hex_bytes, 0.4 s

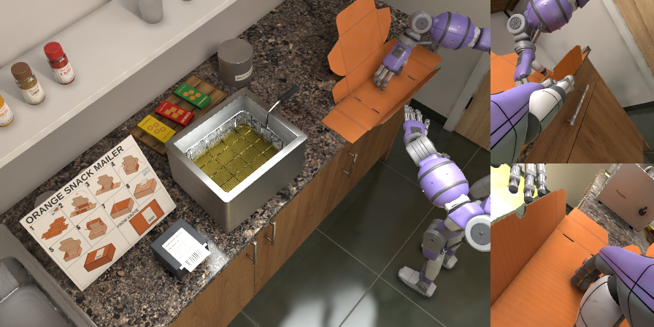R 519 1307 1236, -2 100 1, -72 0 -69, 80, tips 15 -1 124, 21 94 125, 3 94 124, -13 96 121. L 545 1321 974, 3 95 30, -15 30 -94, 30, tips 56 -104 74, 27 -143 96, 4 -153 102, -13 -153 86. Base. Camera 2234, 0 83 55, 100 1 0

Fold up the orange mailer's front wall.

8008008008008008002CC7FD7EE7F88008008008008008008008008007B48927C07EF7F17DCB1080080080080080080080080080080482782C800800800
